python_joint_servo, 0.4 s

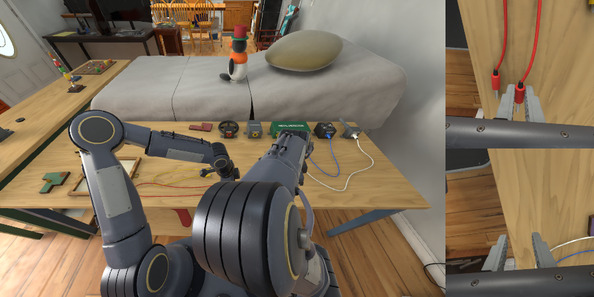R joints -84 52 -103 122 18 60 65, 325 -254 140, -1 -29 -96, 100 -4 0, 36. L joints 0 46 44 113 -49 44 -17, 360 -48 42, -1 -29 -96, 100 -2 0, 14. Torso joints 354. Base. Head 0 49. Camera 50 0 645, 66 0 -75, 0 -100 0
right.servo_j([-1.461, 0.900, -1.801, 2.130, 0.307, 1.039, 1.141])
right.gripper.move(0.036)
left.servo_j([0.004, 0.796, 0.762, 1.973, -0.856, 0.775, -0.301])
left.gripper.move(0.014)
torso.move(0.354)
base.move(0.000, 0.000, 0.000)
head.move(0.001, 0.851)

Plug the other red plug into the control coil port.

right.servo_j([-1.516, 0.822, -1.693, 2.140, 0.212, 1.012, 1.334])
left.servo_j([0.089, 0.640, 0.799, 2.036, -0.774, 0.782, -0.237])
left.gripper.move(0.000)
